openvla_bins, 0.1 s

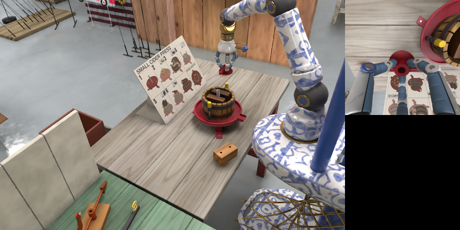R 264 -236 1432, 8 78 62, -89 34 -31, 27, tips 0 -22 145, 17 9 145, -20 11 146. Base. Camera 914, -8 -78 -62

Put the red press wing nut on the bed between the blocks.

122 134 110 128 119 121 22 128 128 128 127 129 128 128 128 128 128 128 128
